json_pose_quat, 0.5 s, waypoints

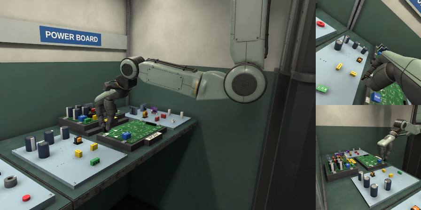R 491 -67 94, 0 0 -100, 92 -38 0, 0, tips 19 43 148, 22 68 150, 8 54 76, -13 51 68. Camera 93 596 370, 27 -93 -24, -96 -29 4
{"arm": {"position": [0.491, -0.067, 0.094], "rotation": [0.000, 0.831, 0.556, 0.003], "gripper": 0.000, "thumb": [0.019, 0.043, 0.148], "index": [0.022, 0.068, 0.150], "middle": [0.008, 0.054, 0.076], "ring": [-0.013, 0.051, 0.068]}}

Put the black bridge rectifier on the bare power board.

{"arm": {"position": [0.445, -0.175, 0.089], "rotation": [-0.003, 0.832, 0.554, 0.000], "thumb": [0.022, 0.062, 0.142], "index": [0.025, 0.049, 0.143], "middle": [0.008, 0.053, 0.077]}}
